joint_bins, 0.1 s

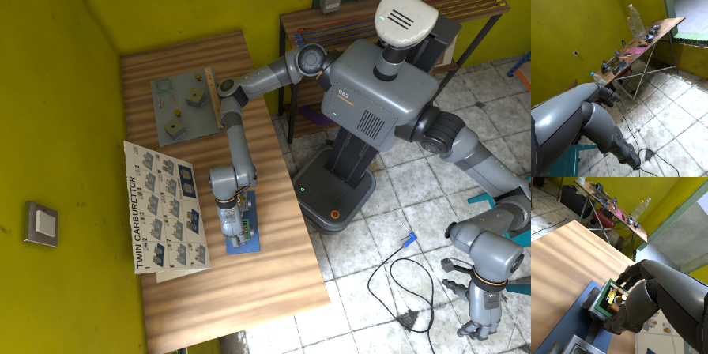R joints 52 49 -46 102 67 -64 7, 627 -80 107, 1 0 -100, 67 75 1, 65, tips 17 6 124, 27 88 125, 6 87 125, -13 41 61. L joints -14 71 34 130 51 -104 64, 423 509 239, 1 0 -100, -64 -77 0, 96, tips 17 13 122, 29 -106 123, 6 -107 125, -18 -107 121. Torso joints 604. Base. Camera 710 148 1064, -27 -28 -92, -65 75 -3

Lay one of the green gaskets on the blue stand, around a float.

128 128 128 127 128 129 128 135 128 128 128 128 128 128 128 128 128 128 128 128 128 128 128 128 128 128 128 255 128 128 128 128 128 128 128 128 128 128 128 128 128 128 128 128
